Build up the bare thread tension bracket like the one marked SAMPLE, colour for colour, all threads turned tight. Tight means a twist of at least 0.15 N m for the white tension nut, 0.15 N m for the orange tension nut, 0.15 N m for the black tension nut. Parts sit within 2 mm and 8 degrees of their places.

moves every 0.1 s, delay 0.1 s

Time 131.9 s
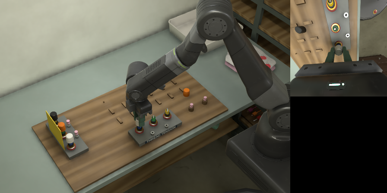C545 R493805529500600500531500405026e547674509

R501499500500555500500
R501499500500555500500
R501499500501555500500
R501499500501555500500
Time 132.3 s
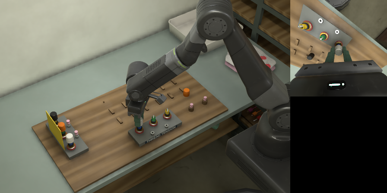C545 R493805529500600500450500413026e547674509

R501499500500555500500
R501499500500555500500
R501499500501555500500
R501499500500555500500
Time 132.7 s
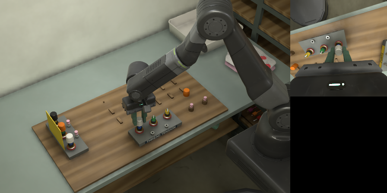C545 R493805529500600500402500478026e547674509

R501499500500555500500
R501499500500555500500
R501499500500555500500
R501499500500555500500
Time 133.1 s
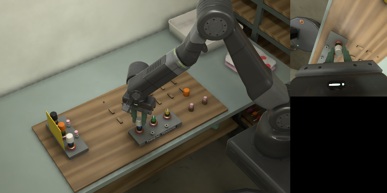C545 R493805529500600500418500558026e547674509

R501499500500555500500
R501499500500552500500
R501499500500532500500
R501499500500511500500
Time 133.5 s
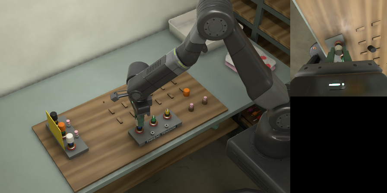C545 R493805529500600500484500599026e547674509

hold
hold
R501499500500500500510
R501499500500500500508
hold
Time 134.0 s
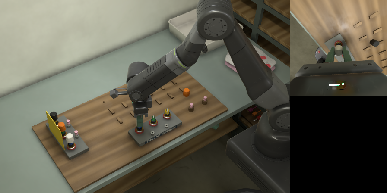C545 R493805529500600500486500599029e547674509

hold
R501499500500496500500
R501499500500477500500
R501500500500456500500
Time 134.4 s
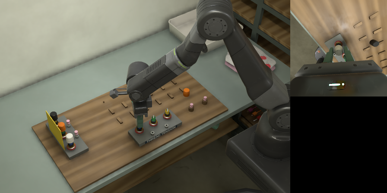C545 R493805529500600500471500596034e547674509

R501500500500447500500
R501499500500445500500
R501499500500445500500
R502499500500445500500
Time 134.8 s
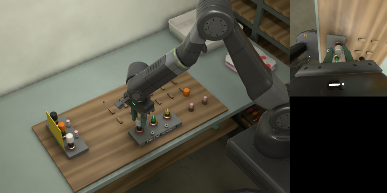C545 R493805529500600500410500544034e547674509

R502500500500445500500
R501499500500445500500
R501499500500445500500
R501499500500445500500
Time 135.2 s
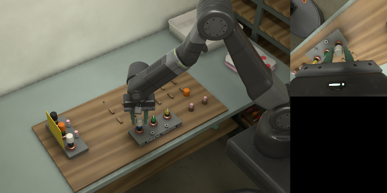C545 R493805529500600500404500473034e547674509

R501500500500445500500
R501499500500445500500
R501499500500445500500
R501499500500445500500
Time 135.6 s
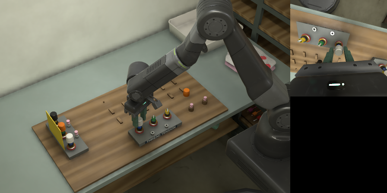C545 R493805529500600500455500411034e547674509

R501500500500445500500
R501499500500445500500
R501499500500445500500
R501499500500445500500
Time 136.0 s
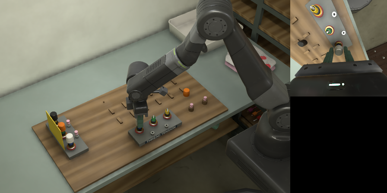C545 R493805529500600500536500407034e547674509

R501500500500445500500
R501500500500445500500
R501499500500445501500
R501499500500445501500
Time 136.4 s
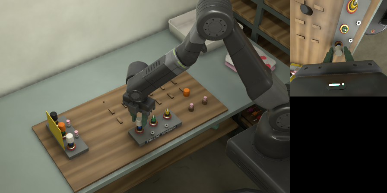C545 R493805529500600500597500474034e547674509

R501499500500445500500
R501499500500445500500
R501499500500445500500
R501499500500445500500
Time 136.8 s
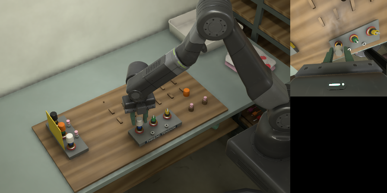C545 R493805529500600500589500545034e547674509

R501500500500445501500
R501500500500449501500
R501499500500468500500
R501499500500488500500
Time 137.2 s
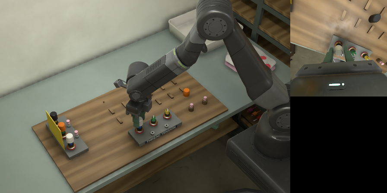C545 R493805529500600500530500595034e547674509

hold
R501499500500501500481
R501499500500501500500
hold
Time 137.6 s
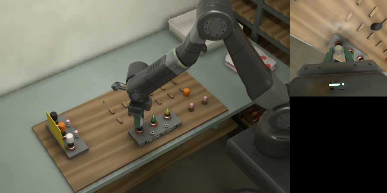C545 R493805529500600500529500596034e547674509

hold
hold
hold
R502499500500504500500
R502499500500523500500
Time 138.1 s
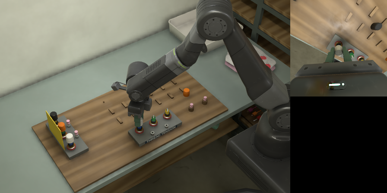C545 R493805529500600500531500595026e547674509

R502499500500544500500
R501499500500553500500
R501499500500555500500
R501499500500555500500
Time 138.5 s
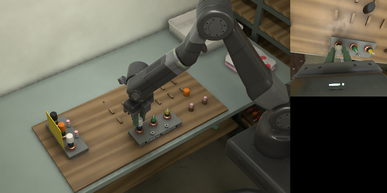C545 R493805529500600500587500550026e547674509

R501499500500555500500
R501499500500555500500
R501499500500555500500
R501499500500555500500
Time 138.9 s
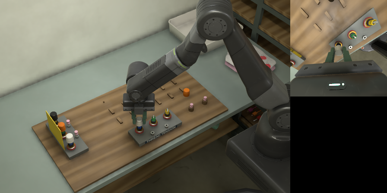C545 R493805529500600500595500469026e547674509

R501499500500555500500
R501499500500555500500
R501499500500555500500
R501499500500555500500
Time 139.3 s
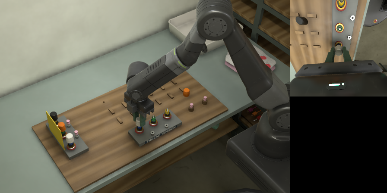C545 R493805529500600500541500409026e547674509

R501499500500555500500
R501499500500556500500
R501499500500556500500
R501499500500555500500
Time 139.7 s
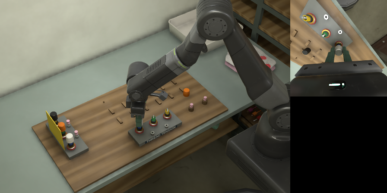C545 R493805529500600500469500405026e547674509

R501499500500555500500
R501499501500555500500
R501499501500555500500
R501499501500555500500
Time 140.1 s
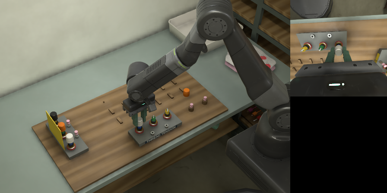C545 R493805529500600500405500468026e547674509

R501499501500555500500
R501499501500555500500
R501499501500555500500
R501499501500555500500
